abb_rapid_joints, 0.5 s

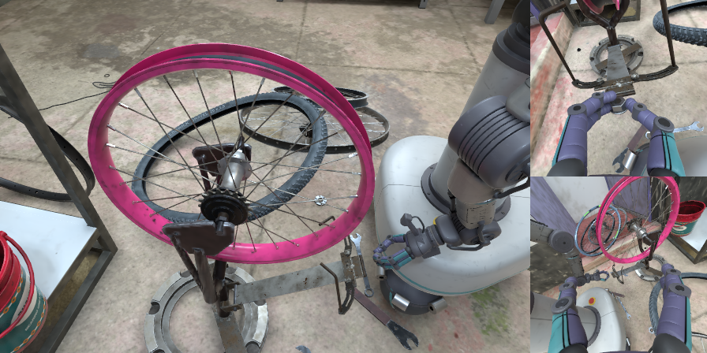R joints 133 53 25 125 23 -21 -15, 301 -89 674, 18 87 -47, 93 -31 -22, 83, tips 0 -50 96, 8 49 97, -8 49 97. L joints 36 16 25 67 -15 76 61, 206 212 281, 77 11 -63, -4 -97 -22, 10, tips 0 12 96, 8 -8 96, -8 -11 96. Torso joints 18. Camera 360 595 877, 11 -68 -73, -99 -15 -1
T_ROB_R: MoveAbsJ [132.6,53.4,24.6,124.9,22.6,-21.2,-15.3], vmax, fine, tool0;
T_ROB_R: g_MoveTo 83.2;
T_ROB_R: Set_thumb [0.0,-49.8,96.1];
T_ROB_R: Set_index [7.6,49.0,96.9];
T_ROB_R: Set_middle [-7.6,49.0,96.9];
T_ROB_L: MoveAbsJ [36.2,16.2,25.1,66.6,-15.1,76.3,61.3], vmax, fine, tool0;
T_ROB_L: g_MoveTo 10.1;
T_ROB_L: Set_thumb [0.0,12.1,95.7];
T_ROB_L: Set_index [7.6,-7.9,95.5];
T_ROB_L: Set_middle [-7.6,-10.7,96.1];
Set_torso [17.7];

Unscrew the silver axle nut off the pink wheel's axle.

T_ROB_L: MoveAbsJ [33.1,13.0,26.0,50.8,-14.2,64.7,63.6], vmax, fine, tool0;
T_ROB_L: g_MoveTo 0.0;
T_ROB_L: Set_thumb [0.0,8.3,94.4];
T_ROB_L: Set_index [7.6,-7.5,95.6];
T_ROB_L: Set_middle [-7.6,-5.9,94.3];
